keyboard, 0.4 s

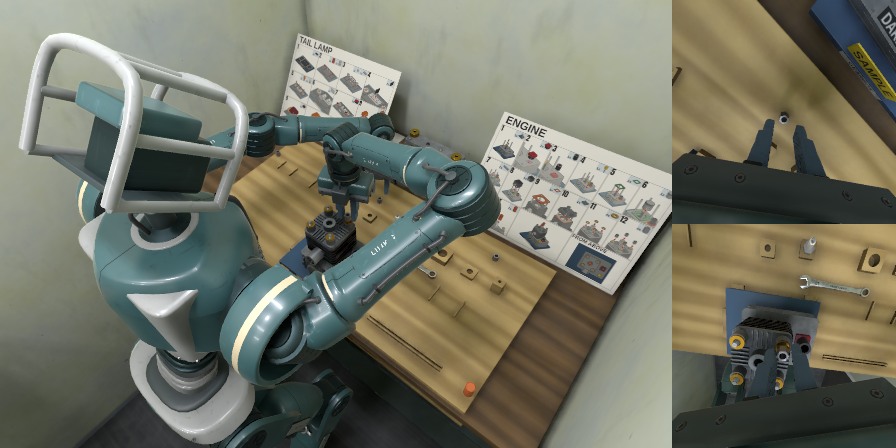R -23 736 642, 0 100 0, 94 0 -34, 20. L 64 876 854, 0 100 0, 98 0 -19, 26. Base. Camera 947, -5 77 64, 100 7 0

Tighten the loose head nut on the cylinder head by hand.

R> f1 q51
